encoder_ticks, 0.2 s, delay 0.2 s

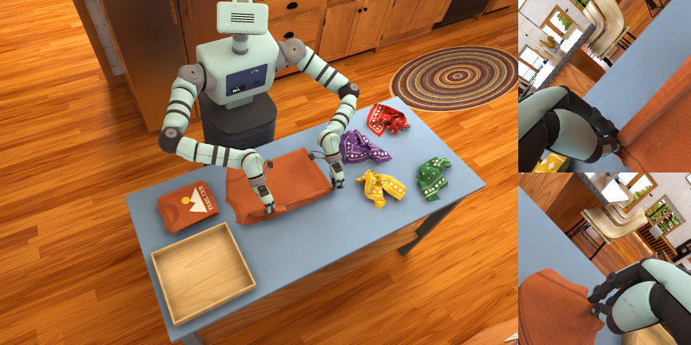R joints 84 54 -77 97 63 -72 96, 626 -151 955, 18 0 -98, 98 0 18, 0, tips 14 40 101, 23 45 105, 3 45 103. L joints 62 49 -58 95 50 -76 87, 619 170 889, 18 0 -98, -98 0 -18, 0, tips 12 -33 104, 18 -42 105, 2 -40 104. Torso joints 237. Base. Camera 1153 -480 2098, -50 27 -82, 44 90 3
3005,2667,1166,3147,2761,1224,3135,0,14,40,101,23,45,105,3,45,103,2757,2605,1386,3133,2618,1186,3041,0,12,-33,104,18,-42,105,2,-40,104,237,0,0,2048

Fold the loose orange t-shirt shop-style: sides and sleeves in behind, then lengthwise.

3004,2662,1167,3134,2767,1232,3124,0,16,58,92,16,31,97,4,39,100,2756,2605,1386,3131,2617,1188,3039,0,16,-61,90,15,-22,95,4,-33,99,237,0,0,2048
